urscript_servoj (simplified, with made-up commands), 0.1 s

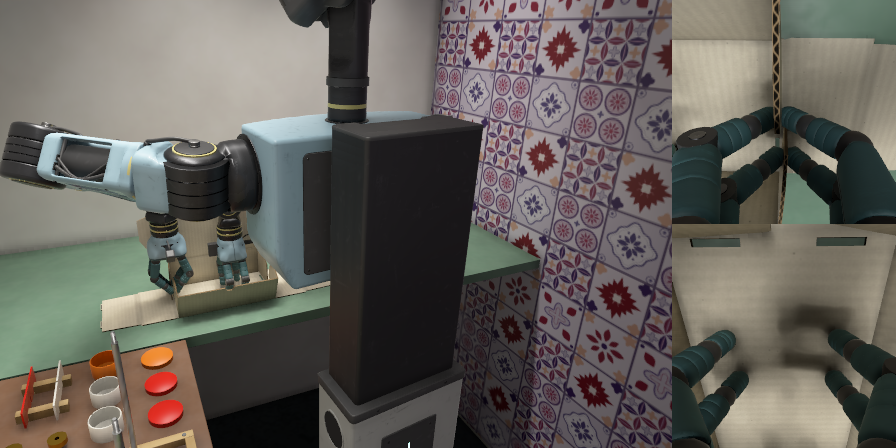R joints 82 -7 -113 67 91 -67 -99, 431 87 16, 0 0 -100, -100 9 0, 68, tips 19 -43 131, 19 40 131, -19 42 131, -19 -37 130. L joints 99 50 -125 105 87 -61 -41, 443 231 49, 1 0 -100, 10 100 0, 0, tips 19 3 129, 19 -10 128, -19 -6 130, -19 7 130. Torso joints 716. Base. Camera -605 391 607, 81 -46 -37, -49 -87 1
right: servoj([1.4267, -0.1232, -1.9678, 1.1640, 1.5877, -1.1652, -1.7345])
right: rq_move(100)
right: set_thumb([0.019, -0.043, 0.131])
right: set_index([0.019, 0.040, 0.131])
right: set_middle([-0.019, 0.042, 0.131])
right: set_ring([-0.019, -0.037, 0.130])
left: servoj([1.7204, 0.8657, -2.1862, 1.8369, 1.5253, -1.0564, -0.7127])
left: rq_move(255)
left: set_thumb([0.019, 0.003, 0.129])
left: set_index([0.019, -0.010, 0.128])
left: set_middle([-0.019, -0.006, 0.130])
left: set_ring([-0.019, 0.007, 0.130])
set_torso([0.716])
set_base([0.000, 0.000, 0.0000])

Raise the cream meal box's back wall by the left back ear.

right: servoj([1.4017, -0.1338, -1.9823, 1.1346, 1.5803, -1.1512, -1.7469])
right: rq_move(90)
right: set_thumb([0.019, -0.045, 0.131])
right: set_index([0.019, 0.044, 0.131])
right: set_middle([-0.019, 0.044, 0.131])
right: set_ring([-0.019, -0.044, 0.131])
left: servoj([1.7091, 0.8550, -2.1857, 1.8143, 1.5398, -1.0562, -0.7283])
left: set_thumb([0.019, -0.003, 0.125])
left: set_index([0.019, 0.007, 0.119])
left: set_middle([-0.019, 0.011, 0.122])
left: set_ring([-0.019, -0.009, 0.122])
set_torso([0.715])
